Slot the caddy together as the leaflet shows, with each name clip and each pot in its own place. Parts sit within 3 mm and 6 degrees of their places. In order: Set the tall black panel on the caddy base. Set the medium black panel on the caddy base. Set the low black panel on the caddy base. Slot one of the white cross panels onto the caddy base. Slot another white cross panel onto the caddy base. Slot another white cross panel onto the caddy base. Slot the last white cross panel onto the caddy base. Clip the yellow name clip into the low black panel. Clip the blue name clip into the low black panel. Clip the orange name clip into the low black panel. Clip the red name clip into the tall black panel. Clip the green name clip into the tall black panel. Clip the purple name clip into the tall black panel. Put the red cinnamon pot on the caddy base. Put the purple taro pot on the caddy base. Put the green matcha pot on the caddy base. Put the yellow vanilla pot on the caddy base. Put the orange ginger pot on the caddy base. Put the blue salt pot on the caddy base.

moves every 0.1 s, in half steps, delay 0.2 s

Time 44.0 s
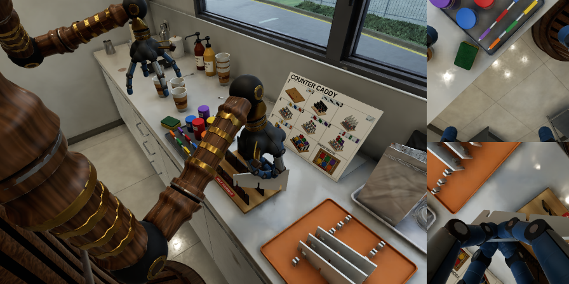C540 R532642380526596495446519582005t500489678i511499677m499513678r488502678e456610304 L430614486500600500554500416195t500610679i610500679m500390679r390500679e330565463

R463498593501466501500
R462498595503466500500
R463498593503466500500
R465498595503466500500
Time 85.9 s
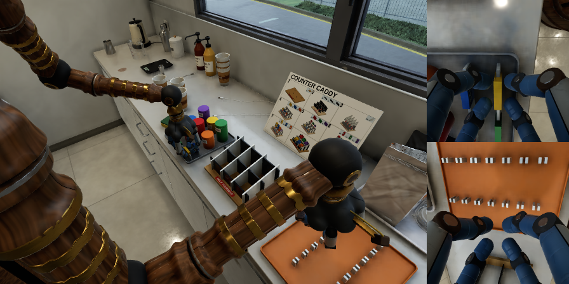C540 R559646333520597515404516523025t500477679i522500678m500522678r477500678e454611285 L454684455504600502478503402031t500526679i525500679m500475679r474500679e352584456

Lt500494500i495500500m500505500r505500500
Lt500494500i495500500m500505500r505500500
Lt500499499i495500500m500505500r505500500
Li500500499m500501500r506500500
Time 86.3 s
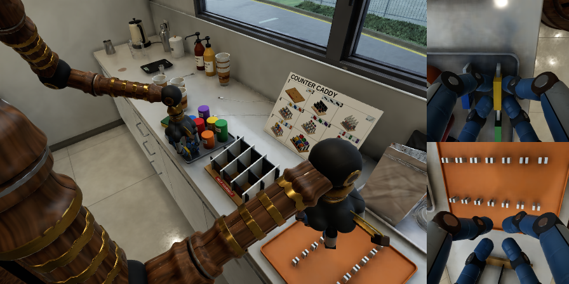C540 R559646333520597515404516523025t500477679i522500678m500522678r477500678e454611285 L454684455504600502478503402020t500519680i521500679m500479679r479500679e352584456

Lt500495497i496500497m499505497r504500498
L500496497t500493498i495501497m499505497
L500484497r503498497
L502468496
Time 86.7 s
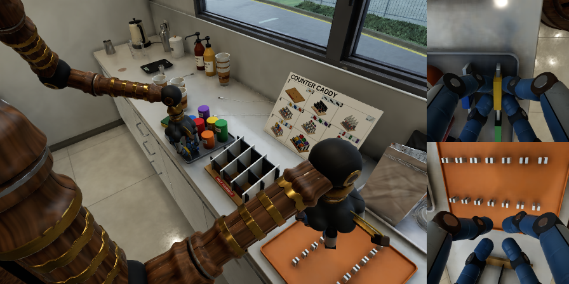C540 R559646333520597515404516523025t500477679i522500678m500522678r477500678e454611285 L454684455504600502478503402018t500519679i520500679m501481680r482501680e351584456

L513452485e508496509
L530444470i495503498e522502507
L547450454e539530478
L561458439e553550451
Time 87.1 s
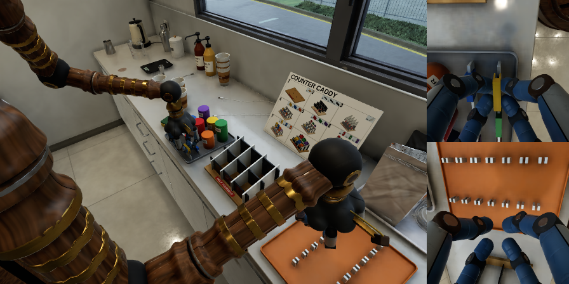C540 R559646333520597515404516523025t500477679i522500678m500522678r477500678e454611285 L456678454505600502478503402015t500517679i519498679m501482679r482501678e351583457

L568466429e566548456
L569470431e574538468
L569476431e576532471
L569482431501500499500
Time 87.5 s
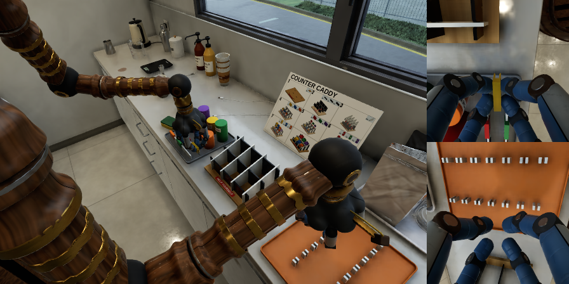C540 R559646333520597515404516523025t500477679i522500678m500522678r477500678e454610285 L468668442505600502478503402015t500517680i519498679m501482679r482501678e362591450

L564490436e567542433
L555496444i496504498m498505497r503497498e555546412
L536506459e536536421
L519514477e519522444
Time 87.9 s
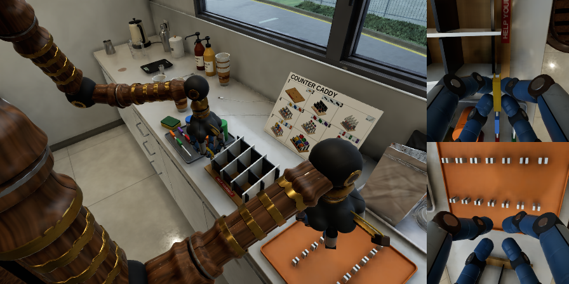C540 R560646333520597515404516523025t500477679i522500678m500522678r477500678e454611285 L486665426504600502478503402015t500517680i519499679m501482679r482501678e380601435

L507510490e510512472
hold
L499498501501500499500
hold
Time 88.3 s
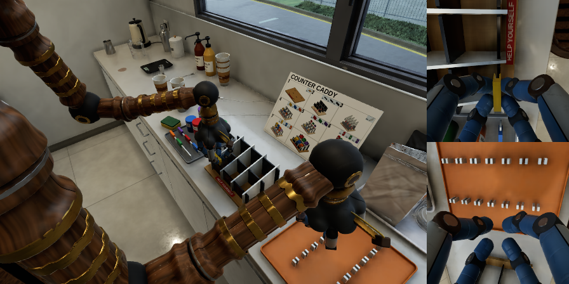C540 R560646333520597515404516523025t500477679i522500678m500522678r477500678e454611285 L490667422504600502478503402015t500517680i519499679m501482679r482500678e383604428

L497500500
L496510498496502498500t501497498i497503498m497504498r502498499e495502491
L496518501490504495500m497503499r501498500e489504485
L496518501492504497500i498503499m498503499e494506481
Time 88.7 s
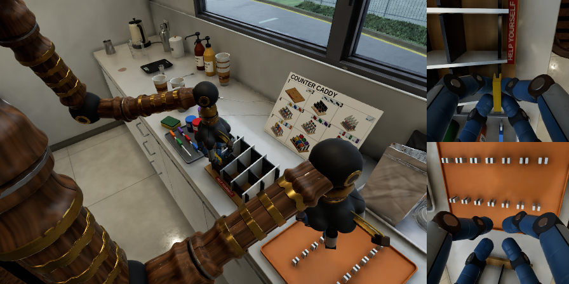C540 R560646333520597515404516523025t500477679i522500678m500522678r477500678e454611285 L490667422505600503478504402015t500517680i519499679m501482679r482500678e383604428

L497516500t500497499e501508477
L499518499m498503499e504508475
L499518499r501498499e504506475
L497514500i498502499e502506476
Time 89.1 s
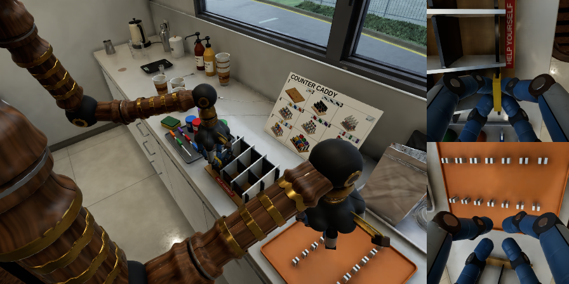C540 R559646333520597515404516523025t500477679i522500678m500522678r477500678e454611285 L490671422506600498476499403016t500517679i519499679m501481679r482501679e381606424

L497510500e504506478
Lm499502499
R497498500
hold
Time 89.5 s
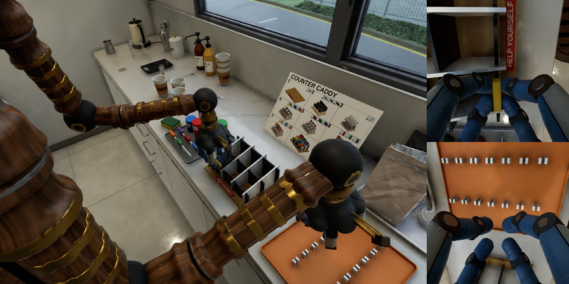C540 R560646333520597515404516523025t500477679i522500678m500522678r477500678e454610285 L490674422506600498476499403016t500517680i519498679m501481679r482501678e381607419

hold
Lr501499500
L497500500
hold
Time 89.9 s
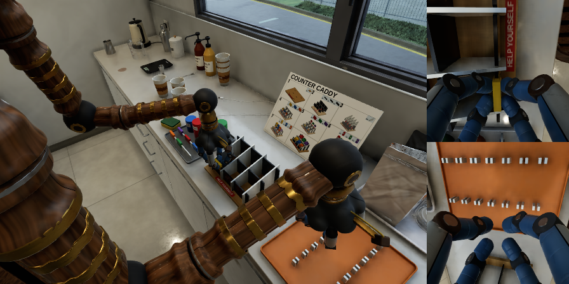C540 R560646333520597515404516523025t500477679i522500678m500522678r477500678e454610285 L490674422506600498476500403016t500517680i519498679m501481679r482501679e381607419

hold
Lt500499500i499501500m499501500r500499500
Lt500499500i499500500m499500500r500500499
L497500500t500501500i501500500m500499500r499500500
Lt500502500i502500500m500498500r498500500
Lt500503500i503501500m500497500r497500501
Lt500503500i503501500m500497500r496500500
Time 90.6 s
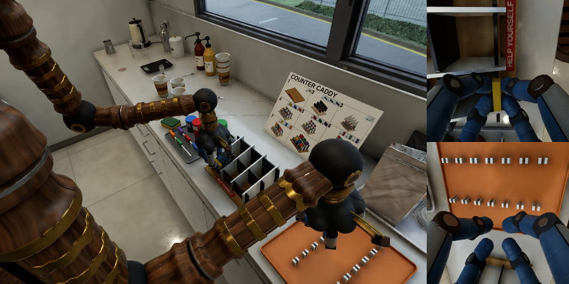C540 R560646333520597515404516523025t500477679i522500678m500522678r477500678e454610285 L490674422506600498476499403017t500518680i520498679m501481679r481501678e381607419

Lt500507499i507501500m499494500r494499500
Li504501500m499496500r496499500
Lt500504499i502501500
hold
